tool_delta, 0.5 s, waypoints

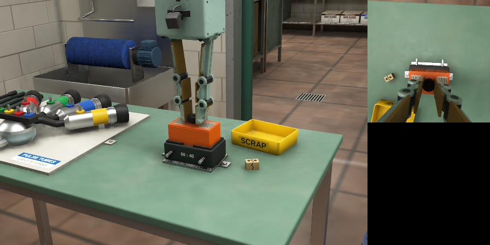R 9 307 899, 0 100 0, -83 0 56, 26. Camera 424, -1 35 94, 100 4 0

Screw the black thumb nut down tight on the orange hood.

R501501501500500539511
